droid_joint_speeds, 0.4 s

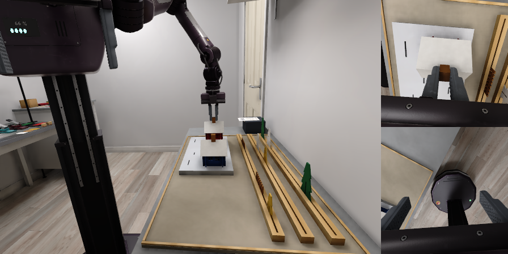R joints 145 -10 -133 96 -29 48 -158, 438 69 378, 0 0 -100, 0 -100 0, 110. L joints 54 134 -118 110 -31 7 29, 14 576 143, 0 0 -100, 56 83 0, 15. Torso joints 838. Base. Camera 739 104 349, -87 41 -27, 45 89 -7

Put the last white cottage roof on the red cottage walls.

[0.00, 0.00, 0.00, 0.00, 0.00, 0.00, 0.00, 0.00, 0.03, -0.05, -0.06, -0.04, 0.04, -0.02, 0.00, 0.90, 0.000, 0.000, 0.000, 0.000]
